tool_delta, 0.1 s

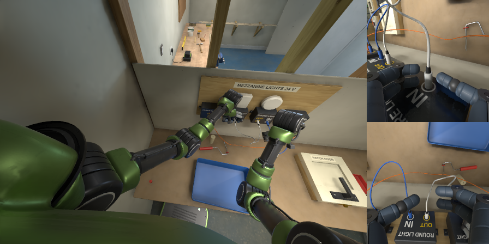R 476 594 314, 4 99 17, -100 4 -1, 24, tips 0 -21 130, 12 20 130, -12 20 130. L 349 665 480, 64 77 -5, -75 64 19, 25, tips 0 22 130, 12 -20 130, -12 -20 130. Base. Camera 1022, 0 81 58, 100 0 0

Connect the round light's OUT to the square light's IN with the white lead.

R532505490501498498499t500500500m500501500 L504500486500500500499t500500500i500500500m500500500
